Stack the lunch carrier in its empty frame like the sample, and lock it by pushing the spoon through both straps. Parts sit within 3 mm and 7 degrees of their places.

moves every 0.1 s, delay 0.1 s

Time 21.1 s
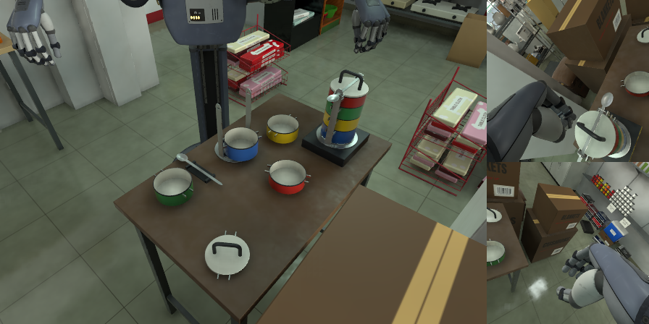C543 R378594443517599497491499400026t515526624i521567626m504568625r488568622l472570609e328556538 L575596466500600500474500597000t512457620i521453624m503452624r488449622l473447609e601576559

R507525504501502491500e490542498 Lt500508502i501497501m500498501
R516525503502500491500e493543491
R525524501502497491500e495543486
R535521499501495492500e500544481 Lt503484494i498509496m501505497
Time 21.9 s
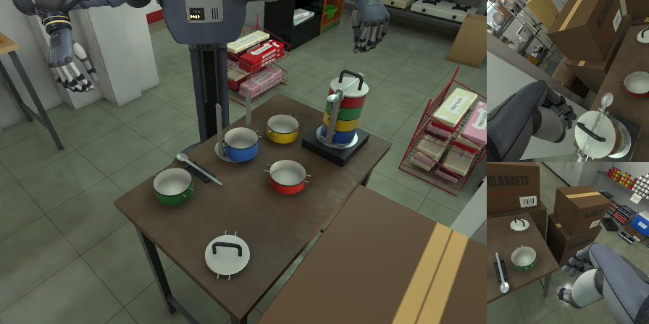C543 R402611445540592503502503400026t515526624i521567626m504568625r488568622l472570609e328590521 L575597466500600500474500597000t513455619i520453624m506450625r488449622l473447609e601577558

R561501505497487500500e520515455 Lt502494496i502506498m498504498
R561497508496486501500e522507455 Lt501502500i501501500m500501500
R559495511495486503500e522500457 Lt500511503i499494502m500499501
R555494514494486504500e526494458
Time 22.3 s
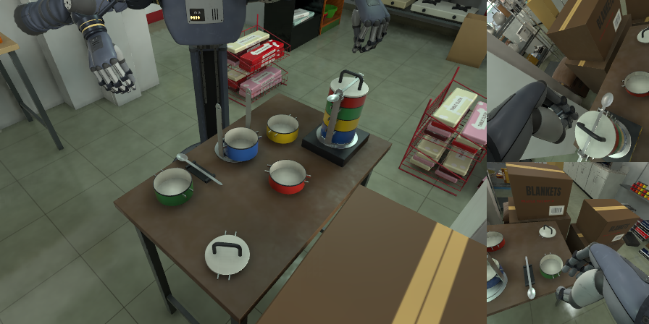C543 R428611448539592507521498402026t515526624i521567626m504568625r488568622l472570609e337594502 L575596466500600500474500597000t513457619i523453624m504451625r488449622l473447609e601577558

R551494516493487506500e525490461 Lt500507502i500497501
R546495517492488507500e526486464 Lt501493498i499504499m500502499
R540496517492488507500e526481469 Lt504475490i498514494m501507496
R534497517492489507500e525478474 Lt506464480i497522488m502511493
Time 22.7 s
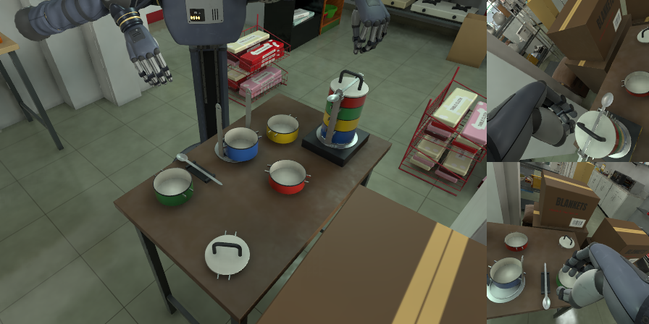C543 R449609454529596503540491409026t515526624i521567626m504568625r488568622l472570609e349588487 L575596466500600500474500597000t513460620i523452625m503451625r488449622l473447609e601577558

R528497516492491508500e523476477 Lt505473485i496515492m501509495
R523499515493492508500e522477481 Lt503488494i497507497m502506497
R519500513493493507500e520479486 Lt502499499i501504499m502502499e499499501
R515500510494494506500e517480489 Lt501506503i500501500m502501500
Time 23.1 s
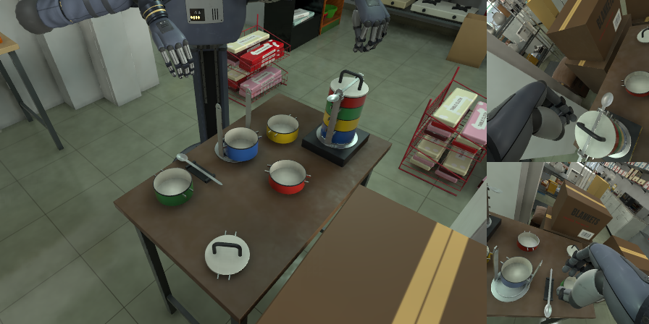C543 R460609461517598496553487416026t515526624i521567626m504568625r488568622l472570609e359578478 L575597466500600500474500597000t514447615i524457623m503453624r488449622l473447609e601576558

R511500509495495505500e515482492 Lt498513506i498496502m500499501
R508500507495496505500e511487493 Lt497516506i499494502m500497501
R505500505496497503500e509491496
R503501502498499502500 Li501497501
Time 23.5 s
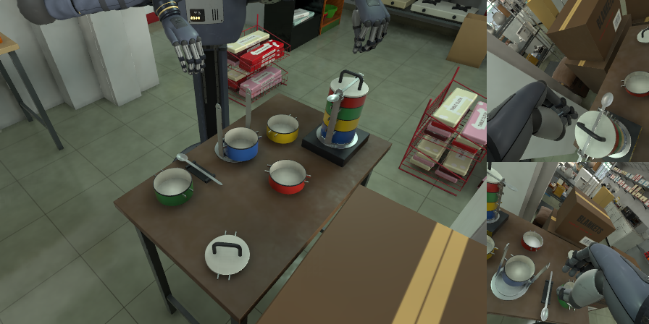C543 R464609464510599488560484421026t515526624i521567626m504568625r488568622l472570609e364572476 L575596466500600500474500597000t514449617i523452625m504452624r488449622l473447609e601576559

Lt497515504
Li501496501m500498501
Lt496515504i501496501
Lt496515504i502495501
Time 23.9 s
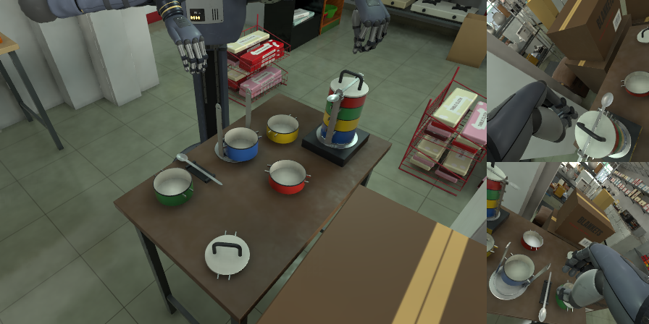C543 R464609464509599487560484422026t515526624i521567626m504568625r488568622l472570609e365571475 L575596466500600500474500597000t514451616i523453625m504453624r488449622l473447609e601576559

R500500501
R508504502500498500500
R518509503500496500500 Li502494502
R530516505500494500500 Lt496514504
R540522507500493500500 Li502494502
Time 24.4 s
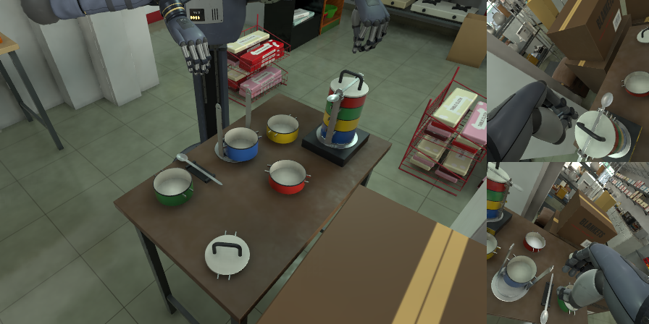C543 R469612465510599488563484424026t515526624i521567626m504568625r488568622l472570609e371574471 L575596466500600500474500597000t515453616i524452625m504454623r488449622l473447609e601576559

R543528507500492500500e538515482 Lt495511503
R540533507500491499500e535519487 Lt500491497i499507497m500502498
R529539506500494499500e526525492 Lt504473489i496516494m501507496e500501500
R517545504e519531496 Lt507464481i496521489m501510494
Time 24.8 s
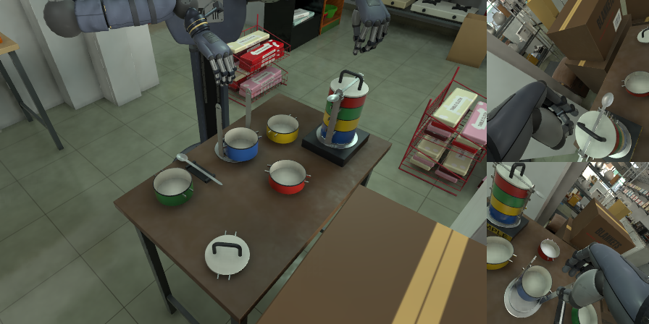C543 R487625468511599489572484432026t515526624i521567626m504568625r488568622l472570609e386582466 L576597466500600500474500597000t511460618i525452625m504451624r488449622l473447609e601576559

R508547502e508532499 Lt505475487i496511494m501509495
R503549502e503532502 Lt503486493i500504498m500510495
R501549501 Lt503495498i504501501m499509496
R500547501 Lt502502501i504496502m499507497
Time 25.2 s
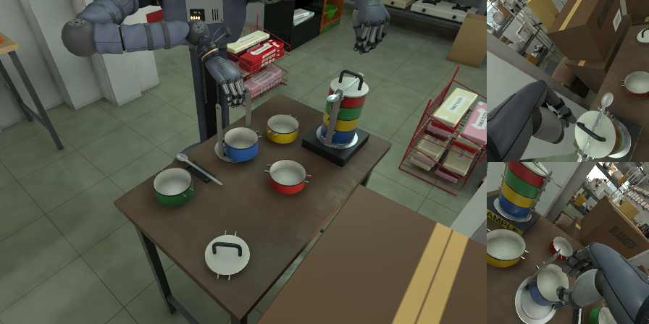C543 R490645469512599489572484433026t515526624i521567626m504568625r488568622l472570609e389595466 L575596466500600500474500597000t511451616i521458622m504447627r488449622l473447609e601576559

R500540501 Lt501510504i501491503m500505498
R500530500 Lt501511504i501491503m501503498
R500517500500499500500 Lm501503498
Li501494502
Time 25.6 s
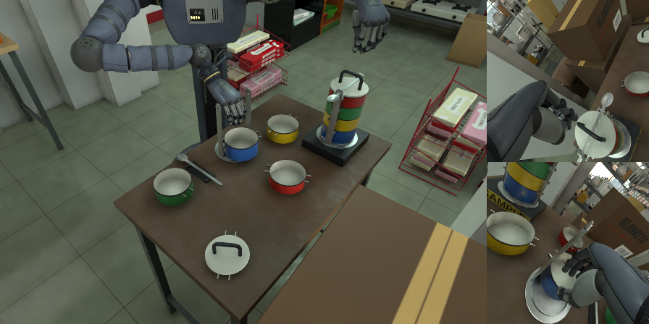C543 R490660469512599490572484433026t515526624i521567626m504568625r488568622l472570609e389605468 L575596466500600500474500597000t511460619i523454624m504450625r488449622l473447609e601576559

R500500500500500500500 Lt501498500i500499500
Lt503481493i498509497m500505498
Lt506467483i498516491m501510495
R499505500 Lt506467481i497516491m501510494
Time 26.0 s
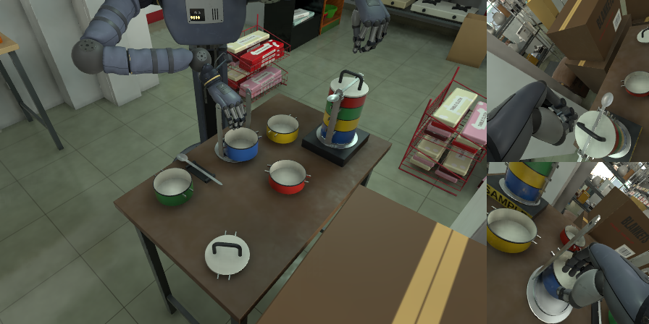C543 R490661469512599490573484433026t515526624i521567626m504568625r488568622l472570609e389605468 L575596466500600500474500597000t512457619i523455624m504451625r488449622l473447609e601576559

R499511500e501504501 Lt505478488i499511494m500509495
R499517500e502509503 Lt505487494i503507498m497508496
R500520500e502511504 Lt504495497i504502500m497505497
R500521501e502512504 Lt503503500i504497501m499503498
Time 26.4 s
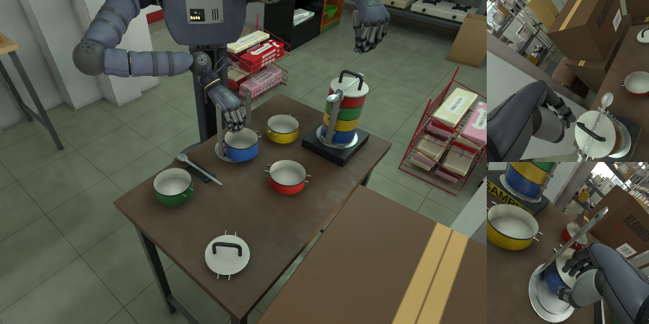C543 R490666469512599490572484433026t515526624i521567626m504568625r488568622l472570609e389608470 L575596466500600500474500597000t511454618i522456623m505448626r488449622l473447609e601576559

R500518500e502511504 Lt501510503i500492503m500501500
R500512500e501508503 Lm500501500
Re501502501
Lt502490497i499505498m500504498
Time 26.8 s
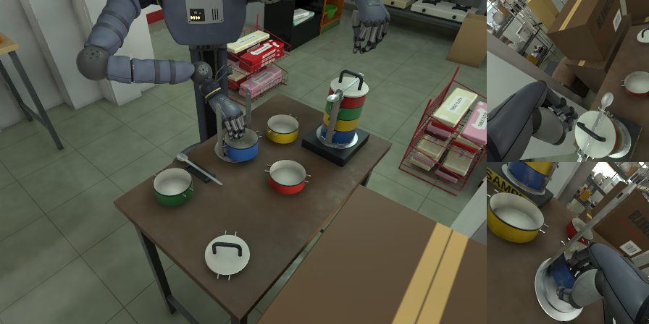C543 R490673469512599490573484433026t515526624i521567626m504568625r488568622l472570609e390611471 L575596466500600500474500597000t512462621i523450626m504449626r488449622l473447609e601576559

Lt504473488i497516493m501508496
Rt500503500i500496500m500497500r500497500l500497500 Lt506464479i497521488m501511493
Rt500505500i500494500m500495500r500495500l500495500 Lt506474485i500517491m501509495
Rt500505500i500494500m500495500r500495500l500495500 Lt506482490i503513494m499507496
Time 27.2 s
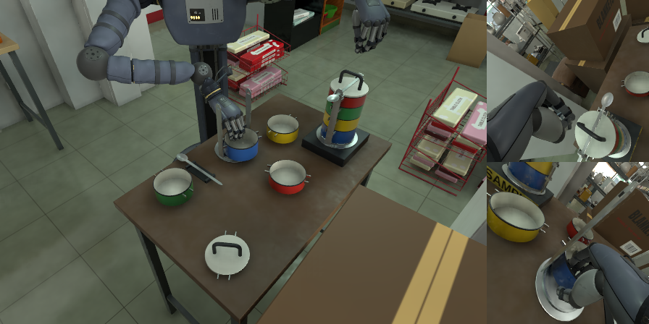C543 R490673469512599490573484433023t515528624i521565626m504566625r488566622l472569609e390611471 L575596466500600500474500597000t510455619i518453624m507450626r488449622l473447609e601576559

Rt500505500i500494500m500495500r500495500l500495500 Lt504491495i504506498m498505497
Rt500505500i500494500m500495500r500495500l500495500 Lt504499499i505501500m500503499
Rt500505500i500493500m500495500r500495500l500495500 Lt503507502i505497501m500501500
Rt500505500i500493500m500494500r500494500l500495500 Lt501509503i501495502m500500501
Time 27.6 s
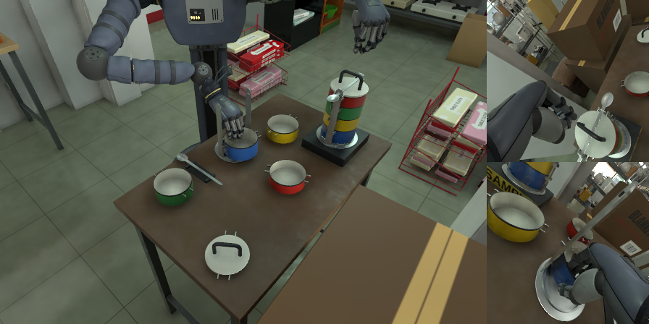C543 R490672469512599490573484433009t515534625i521558626m504559626r488559622l472562609e390611470 L575596466500600500474500597000t512456619i523453624m504449626r488449622l473447609e601576559

Rt500505500i500494499m500494500r500494500l500495500 Lm500499500
Rt500500499i500498499m500494500r500494500l501495500 Lt501492497i499505498m500503498
Rt500507498i500493498m500499499r500493500l501491500 Lt504473488i496516492m500508495
Rt502524490i499484494m500496497 Lt506464479i496521488m501511493
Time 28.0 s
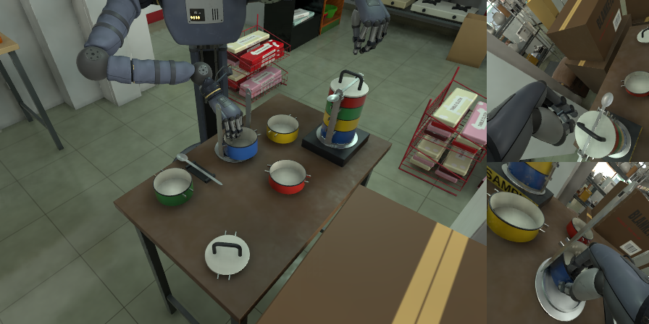C543 R490672469512599490572484433003t515535625i521555626m504552626r487552622l472555609e390611471 L575596466500600500474500597000t513458619i523452625m504451625r488449622l473447609e601576559

Rt505538480i498476489m501492495 Lt505474486i499516492m501508495
Rt506543475i497473487m501491495l501497499 Lt505483491i501512495m502507497
R502495499t502534482i497477489m500497498l501496499 Lt504492496i503506498m502505498
R505490497t500527486i499477489 Lt503499499i504502500m502503499
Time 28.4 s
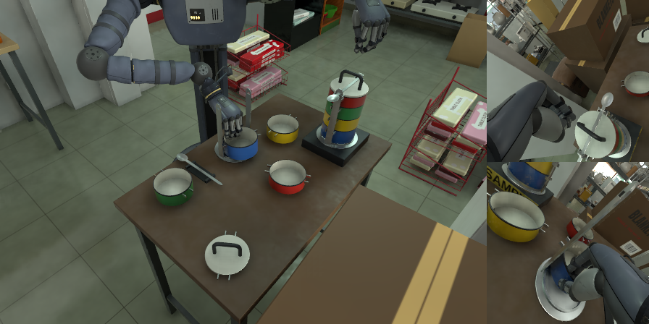C543 R490672469512599490573485433000t519541623i520555627m505549623r487548622l473551610e390611470 L575596466500600500474500597000t510454619i518452625m502450625r488449622l473447609e601576559

R506484496t499527487 Lt502507501i503498501m501500500
R505479497499501500500 Lt500510502i500495501
R503472499t499531484i499475488m500496498 Lt500508502
R501467500t500535480i499473486m500495497e501479493 Lt501500501i500501500m500501500
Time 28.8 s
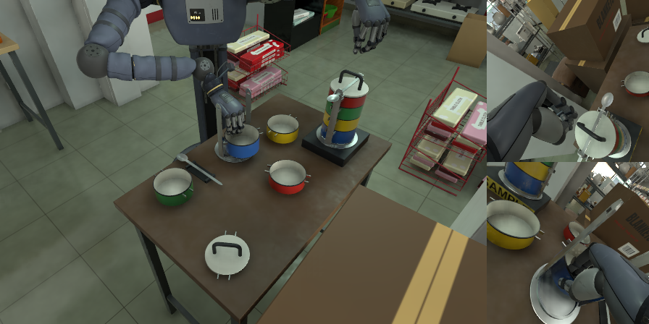C543 R492665468511599489572484432000t519541624i520555626m504549622r487548622l473550610e391606468 L575597466500600500474500597000t513462620i523451625m504450625r488449622l473447609e601576559

R500461500t500538477i498471485m501494497e498473492 Lt503481493i499509496m501506497
R499456500l501497498e499470493 Lt506466483i498517491m501510494
R500452500m501495497e500470494 Lt506468481i497517490m501510494
R500451500t499538477e500469495 Lt504479489i498512494m501507496
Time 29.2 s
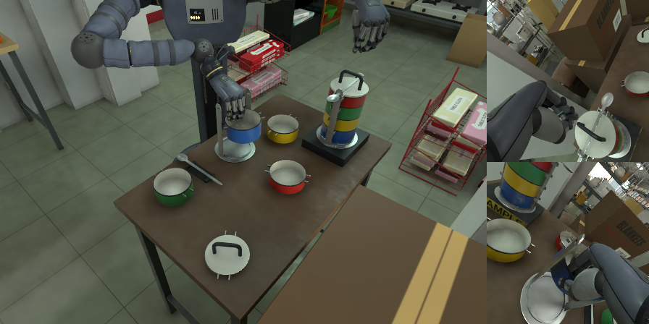C543 R492648468512599489572484432000t519541623i521555627m505548622r487548622l473550610e391594466 L575596466500600500474500597000t512455619i521454624m503451625r488449622l473447609e601576559

R500451501e500467496 Lt504487493i502508496m502506497
R500451500 Lt504495497i504503499m501504498
R498456501500498500500t498537478l502497499 Lt502503500i502498501m501502499
R495463501500496500500 Lt500510502i499492503m501500500
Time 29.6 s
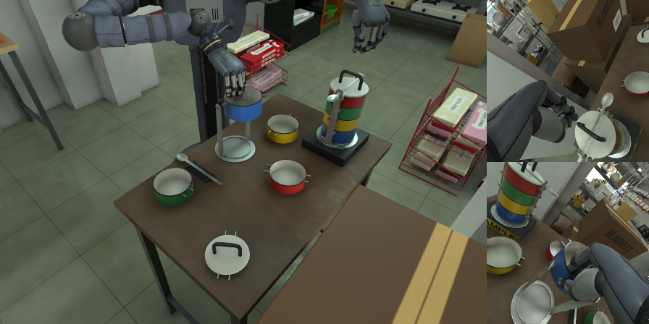C543 R492628468512599489572484433000t519541623i521555627m505548622r487548622l473550609e391582465 L575596466500600500474500597000t513455618i524456623m503450625r488449622l473447609e601576559

R491474502499493500500
R489486503499488500500 Lt500507502i500497501
R487493504499485499500t497537478l500497498 Lt501491498i499506498m500503499
R485494503499485499500e472495510 Lt504473489i497516493m500508496
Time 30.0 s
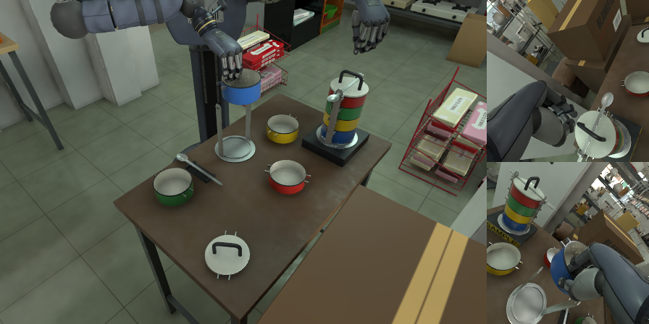C543 R489618469513599490581484443000t519541623i521555627m505548622r487548622l474551610e382578467 L575597466500600500474500597000t513463620i523449626m504450625r488449622l473447609e601576559

R484495504498485500500 Lt506464480i497521488m501511494e499499500
R485495504498485500500 Lt505474486i499517491m501508495
R487495504499487500500t496537478 Lt505482491i502513494m502506497
R490497503500490500500 Lt504491495i503507498m502504498
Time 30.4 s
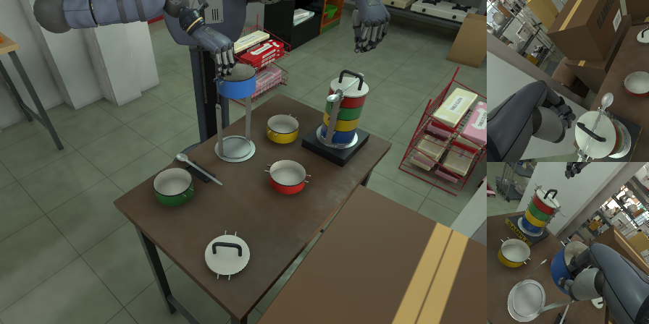C543 R482616471515598491591482462000t519541623i521555627m505548622r487548622l474551609e372576471 L575596466500600500474500597000t511455619i518452624m503451625r488449622l473447609e601576559

R494497501500494500500 Lt503499498i505503500m501502499
Lt502507501i506499501m501500500
Lt500509502i501496501m500499500
Rt495537478
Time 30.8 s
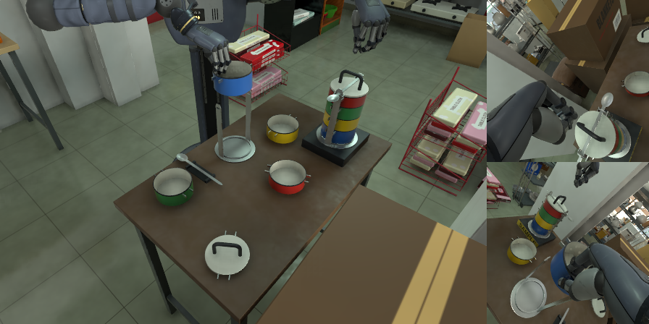C543 R480616471516598492594483469000t519541623i521555627m505548622r487548622l474551609e370575472 L575596466500600500474500597000t513459619i523452625m504450625r488449622l473447609e601576559

Lt501498500i500501500m500501500
R501502501501502500500 Lt503479492i499509496m501506497
R502504502502504501500 Lt506466482i498517490m501510494
R503506502502505501500t494536478r500499499 Lt506469482i497517490m501510494
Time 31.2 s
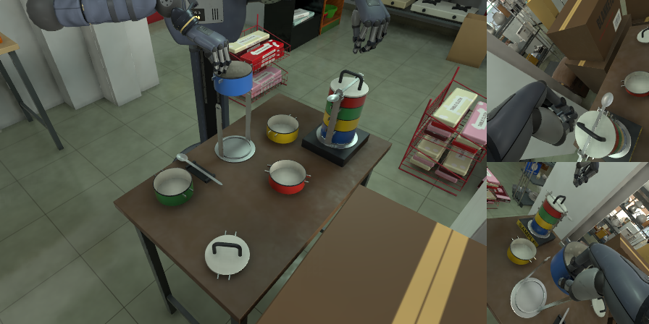C543 R480616471515599493593483467000t519541623i521555627m505548622r487548622l474551609e371576471 L575596466500600500474500597000t513456619i523454624m504451625r488449622l473447609e601576559

R503507501502505501500 Lt504480489i498511494m501508496
R502508501502503501500 Lt504488494i502507497m502506497
R500508501t493536478r502494497 Lt504496497i504503500m502504498
R499508500 Lt503504500i504498501m500502499
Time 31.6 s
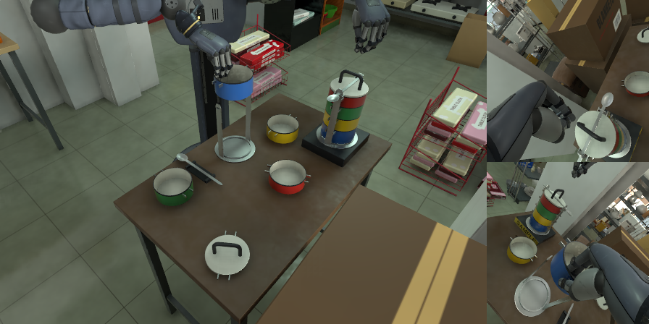C543 R482619472513599495591486462000t518541623i521555627m505548622r487548622l474551609e373577470 L575597466500600500474500597000t512454618i522454624m504449625r488449622l473447609e601576559

R500508500 Lt500511503i500493503m500501500
R500509501r500496498 Li500494502
R500509501
R500512500 Lt502490496i499504498m500503498
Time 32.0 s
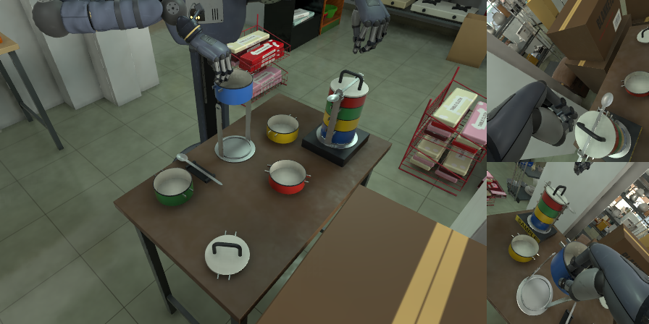C543 R481623472513599495591486462000t518541623i521555627m505548622r488547621l474551609e373579470 L575596466500600500474500597000t512463620i523451625m504450625r488449622l473447609e601576559

R500516500 Lt504472488i497516493m501508496
R500523500 Lt506464480i497521489m501510494
R499529500 Lt505474486i501517491m501508495
R499536500 Lt505482491i503513494m501506496
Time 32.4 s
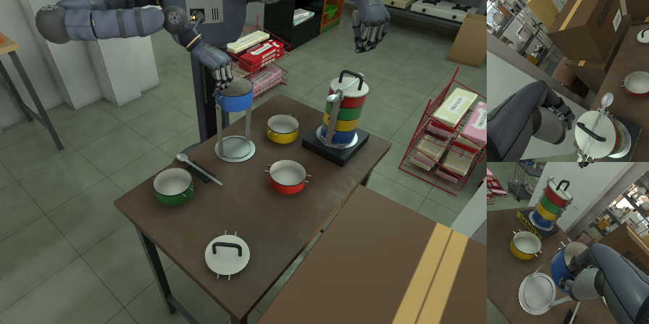C543 R482632472513599495591486462000t518541623i521555627m505548622r488547621l474551609e373587470 L575596466500600500474500597000t511455619i517452625m503451625r488449622l473447609e601576559

R500542500e501527503 Lt504491495i504507497m501504498
R500546501e501528504 Lt503499498i505503499m500502499
R500547501 Lt501507502i505498501m500500501
R499547500 Lt500509503i501495502m500499501
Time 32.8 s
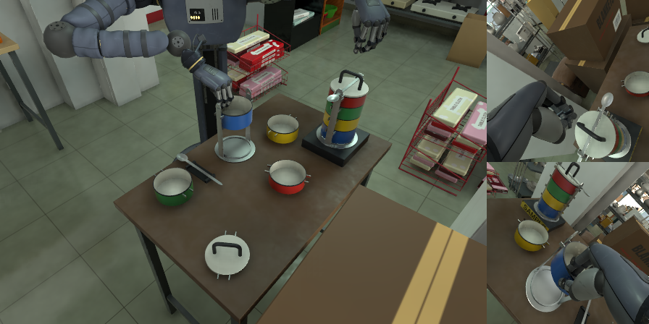C543 R481650472513599495591487462000t518541623i521555627m505548622r488547621l474551609e373599472 L575597466500600500474500597000t513457618i523452624m504451625r488449622l473447609e601576559

R499546500
R500539500r501495498l499498499 Lt502492497i499506498m500503498
R500530501 Lt504473488i496517492m501508495
R500517501 Lt506464480i496522488m501511494
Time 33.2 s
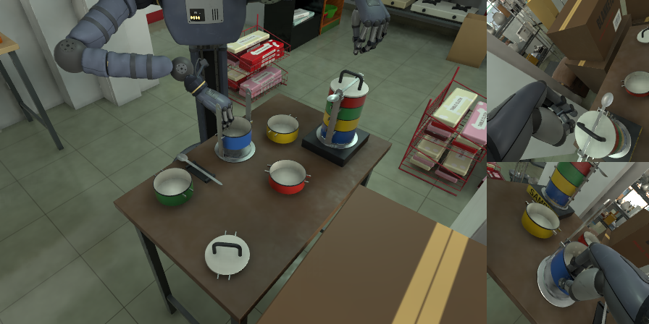C543 R481668472513599495591486462000t518541623i521555627m505548622r487546621l473551609e374610476 L575596466500600500474500597000t514459619i523452625m504451624r488449622l473447609e601576559

Lt505475486i498516491m501508495
Lt504484491i500511495m501506497
Lt503492495i502507497m501504498
Lt501501499i500502500m501502499
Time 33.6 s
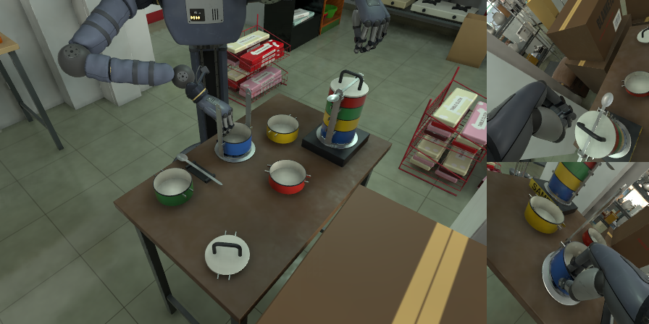C543 R481671472513599495591486462000t518541623i521555627m505548622r487546621l473551609e374611476 L575596466500600500474500597000t514453618i524454624m503451624r488449622l473447609e601576559

Lt499510503i498494503m500500501
Lt499511503i499494502
R500499499
Re501496498 Lt500501501i499500500m501500499
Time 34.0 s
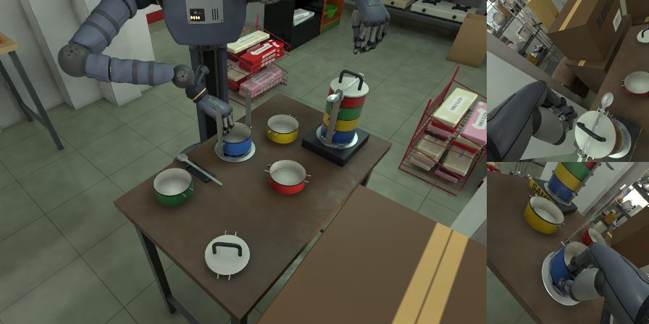C543 R481671472513599495591486462000t518541623i521555627m505548622r487546621l473551609e374611476 L575596466500600500474500597000t513462620i523451625m503451625r488449622l473447609e601576559

Lt503481493i498509496m501505497
Lt506466483i498518490m501509494
Lt506467482i498518490m501510495
Lt505478488i499513493m501507496
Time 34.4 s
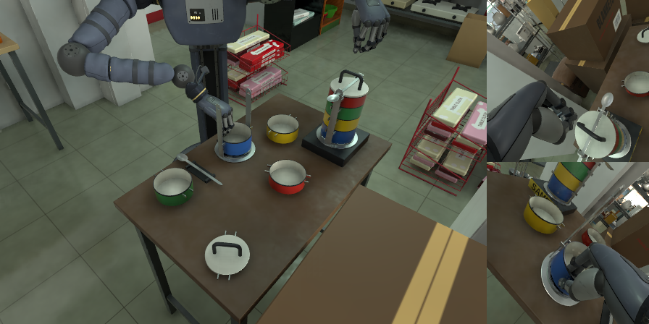C543 R481671472513599495591486462000t518541623i521555627m505548622r487546621l473551609e374610476 L575597466500600500474500597000t512456619i520454624m503452624r488449622l473447609e601576559

R500501501 Lt504487493i502508496m502505497
R500503501 Lt503495497i503504499m502503499
R499505501 Lt502503500i502499501m501501500
R499505500 Lt500510502i500495502m500499500
